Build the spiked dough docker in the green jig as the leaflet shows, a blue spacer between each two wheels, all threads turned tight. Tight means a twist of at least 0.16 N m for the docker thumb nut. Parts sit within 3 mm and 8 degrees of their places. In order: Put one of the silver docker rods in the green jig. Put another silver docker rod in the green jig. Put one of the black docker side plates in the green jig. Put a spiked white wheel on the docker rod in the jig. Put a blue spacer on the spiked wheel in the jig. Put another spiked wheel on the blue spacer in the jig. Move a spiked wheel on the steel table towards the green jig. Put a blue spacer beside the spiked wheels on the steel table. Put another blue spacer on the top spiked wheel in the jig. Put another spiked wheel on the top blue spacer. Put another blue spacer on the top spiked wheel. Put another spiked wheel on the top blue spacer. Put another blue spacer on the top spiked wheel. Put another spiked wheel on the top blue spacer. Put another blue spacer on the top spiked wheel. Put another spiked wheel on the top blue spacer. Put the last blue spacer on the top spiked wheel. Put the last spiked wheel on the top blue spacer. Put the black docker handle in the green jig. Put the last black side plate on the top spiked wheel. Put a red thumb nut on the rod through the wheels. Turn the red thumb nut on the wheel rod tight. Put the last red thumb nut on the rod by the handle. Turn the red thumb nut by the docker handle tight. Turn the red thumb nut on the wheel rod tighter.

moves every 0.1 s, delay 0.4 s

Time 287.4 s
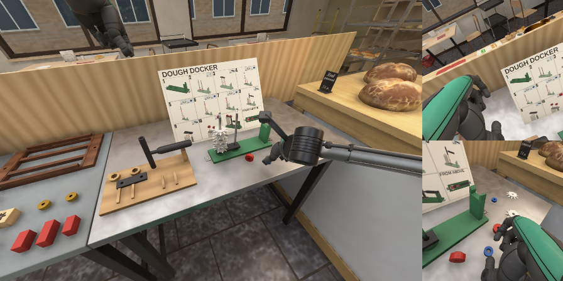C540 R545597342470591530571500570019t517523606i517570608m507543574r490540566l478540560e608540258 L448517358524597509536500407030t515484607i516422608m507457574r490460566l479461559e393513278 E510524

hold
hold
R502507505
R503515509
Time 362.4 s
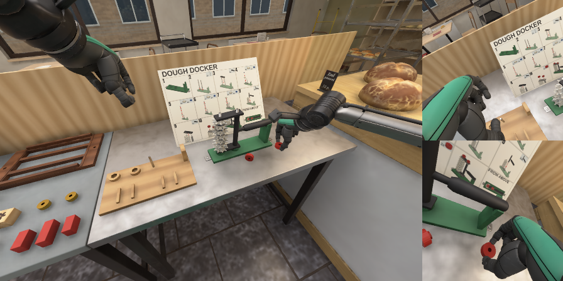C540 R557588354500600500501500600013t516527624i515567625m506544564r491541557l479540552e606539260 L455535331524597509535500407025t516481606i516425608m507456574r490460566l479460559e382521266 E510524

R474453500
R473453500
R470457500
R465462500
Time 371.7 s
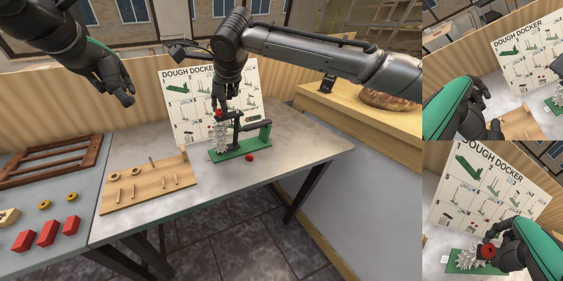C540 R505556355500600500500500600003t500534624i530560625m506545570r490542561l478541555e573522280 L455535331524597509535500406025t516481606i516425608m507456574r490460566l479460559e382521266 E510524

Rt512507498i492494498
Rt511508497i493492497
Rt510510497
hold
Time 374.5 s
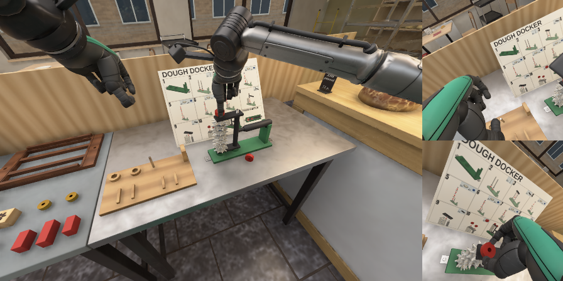C540 R505556355500600500500500600014t517527624i515567625m506545570r490542561l478541555e573523280 L455535331524597509535500406025t516481606i516425608m507456574r490460566l479460559e382521266 E510524

Rt483505500i516495500
R500500500t484508499i515492499
Rt492509499i507492499
Rt502510500i499491499
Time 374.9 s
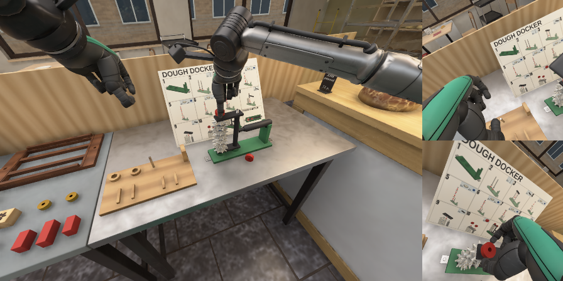C540 R505556355500600500500500600020t512523624i519571625m506545570r490542561l478541555e573523280 L455535331524597509535500406025t516481606i516425608m507456574r490460566l479460559e382521266 E510524

Rt508511499i494490498
Rt509507500i494492498
Rt508505500
Rt509504500i495494498
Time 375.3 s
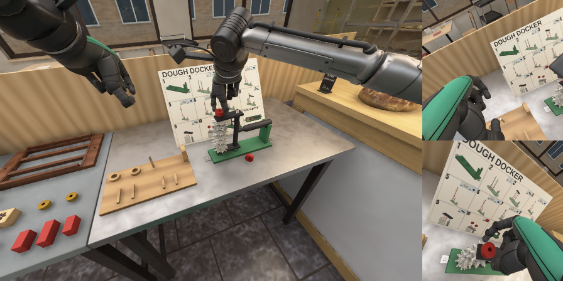C540 R505556355500600500500500600005t498533624i532561625m506545570r490542561l478541555e573523280 L455535331524597509535500406025t516481606i516425608m507456574r490460566l479460559e382521266 E510524

Rt510505499i494494498
Rt511505498i493494497
Rt512506498i492494497
Rt512507497i492493497
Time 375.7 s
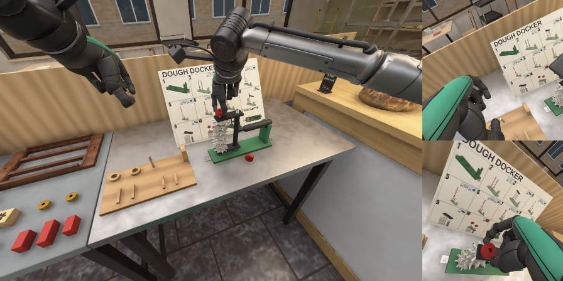C540 R505556355500600500500500600005t501533624i529561625m506545570r490542561l478541555e573523280 L455535331524597509535500406025t516481606i516425608m507456574r490460566l479460559e382521266 E510524

Rt511509497i493492497
Rt510510497i496491498
Rt505500499i497501500
Rt503498499i499503500
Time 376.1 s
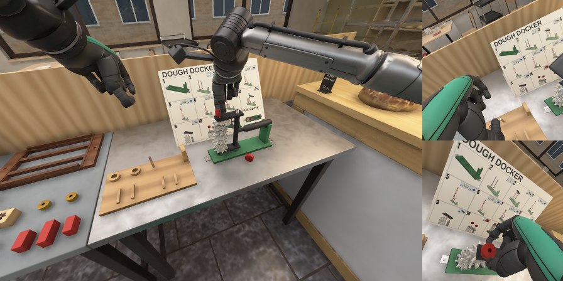C540 R505556355500600500500500600012t509528624i520565625m506545570r490542561l478541555e573523280 L455535331524597509535500406025t516481606i516425608m507456574r490460566l479460559e382521266 E510524

Rt501496500i499505500
Rt498497500i501503500
Rt491498500i507501500
Rt484503500i514496500
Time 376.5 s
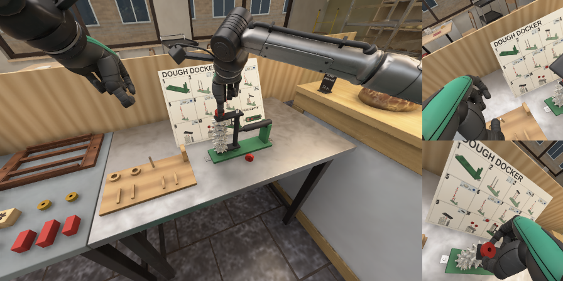C540 R505556355500600500500500600016t517526624i515568625m506545570r490542561l478541555e573523280 L455535331524597509535500406025t516481606i516425608m507456574r490460566l479460559e382521266 E510524

Rt483507500i516493500
Rt489509500i510492499
Rt498509500i502492499
Rt506510499i496490498
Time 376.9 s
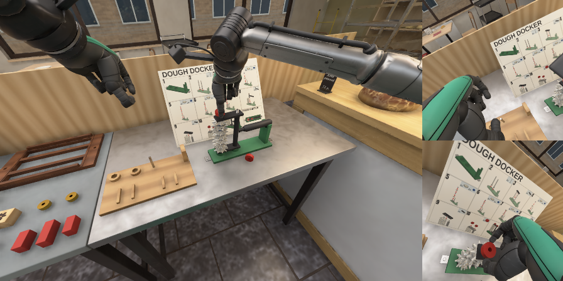C540 R505556355500600500500500600019t508523624i523570625m506545570r490542561l478541555e573523280 L455535331524597509535500406025t516481606i516425608m507456574r490460566l479460559e382521266 E510524

Rt508510499i494490498
Rt508506500i495493498
Rt509505500i495494498
Rt510504500i494494498
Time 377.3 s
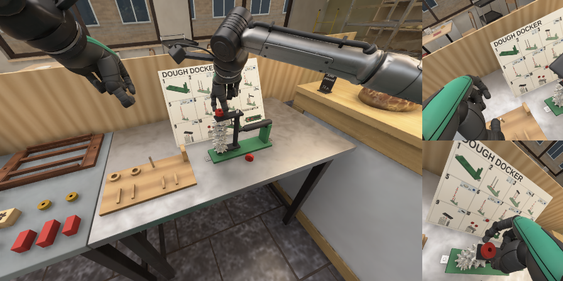C540 R505556355500600500500500600004t499534624i531560625m506545570r490542561l478541555e573523280 L455535331524597509535500406025t516481606i516425608m507456574r490460566l479460559e382521266 E510524

Rt511505498i493495497
Rt511505498i492494497
Rt512507497i493494497
Rt511508498i493492498
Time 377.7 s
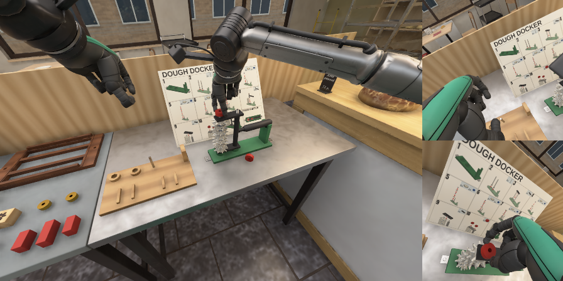C540 R505556355500600500500500600006t502532624i528562625m506545570r490542561l478541555e573523280 L455535331524597509535500406025t516481606i516425608m507456574r490460566l479460559e382521266 E510524

Rt510509498i494492498
Rt508510497i497491498
Rt504499500i498501500
Rt502496500i499504500
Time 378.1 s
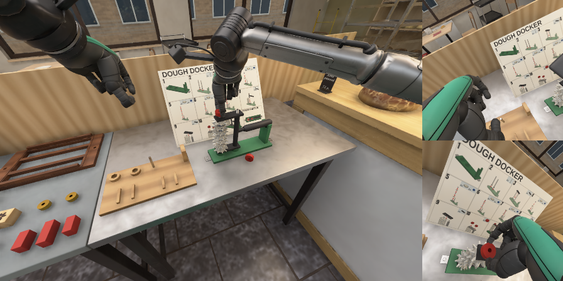C540 R505556355500600500500500600013t511528624i519566625m506545570r490542561l478541555e573523280 L455535331524597509535500406025t516481606i516425608m507456574r490460566l479460559e382521266 E510524

Rt500496500i499505500
Rt494497499i504503499
Rt487501500i512499500
Rt483506500i516494500
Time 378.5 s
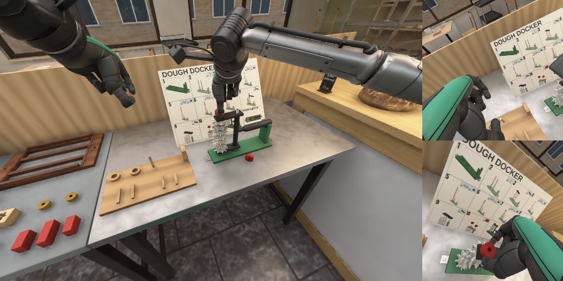C540 R505556355500600500500500600016t517525624i515568625m506545570r490542561l478541555e573523280 L455535331524597509535500406025t516481606i516425608m507456574r490460566l479460559e382521266 E510524

Rt486508500i514492500
Rt494509499i505491499
Rt503510499i498490498
Rt508511499i494490498
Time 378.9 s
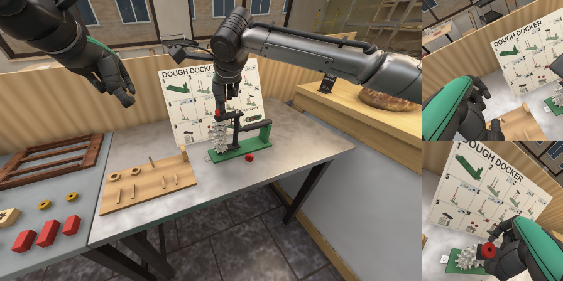C540 R505556355500600500500500600017t504525624i526569625m506545570r490542561l478541555e573523280 L455535331524597509535500406025t516481606i516425608m507456574r490460566l479460559e382521266 E510524

Rt509506500
Ri494494498
Rt509504500
Rt510505499i494494498
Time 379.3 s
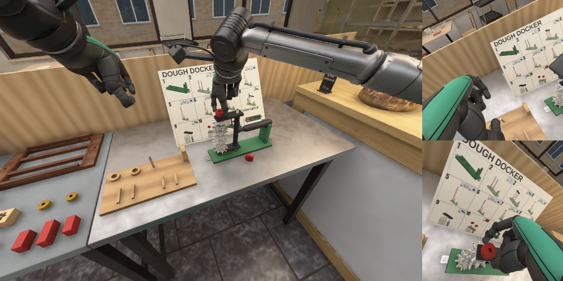C540 R505556355500600500500500600003t500534624i531560625m506545570r490542561l478541555e573523280 L455535331524597509535500406025t516481606i516425608m507456574r490460566l479460559e382521266 E510524

Rt511505498i493494497
Rt512506498i492494497
Rt512507497i492493497
Rt511509497i494492497
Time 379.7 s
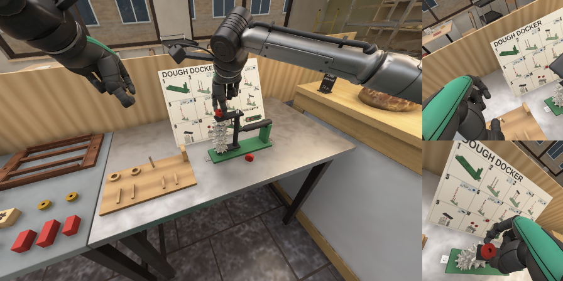C540 R505556355500600500500500600007t503532624i528562625m506545570r490542561l478541555e573523280 L455535331524597509535500406025t516481606i516425608m507456574r490460566l479460559e382521266 E510524

Rt509510497i496491498
Rt504500500i497501500
Rt502497500i498504500
Rt501496500i499505500
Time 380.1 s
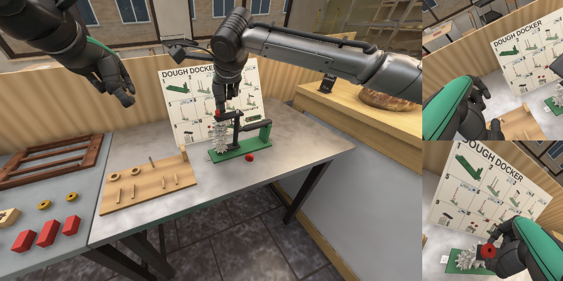C540 R505556355500600500500500600014t513527624i518566625m506545570r490542561l478541555e573523280 L455535331524597509535500406025t516481606i516425608m507456574r490460566l479460559e382521266 E510524

Rt498497500i502503500
R500500500t490499500i509500500
Rt484504500i515496500
Rt483508500i515492500
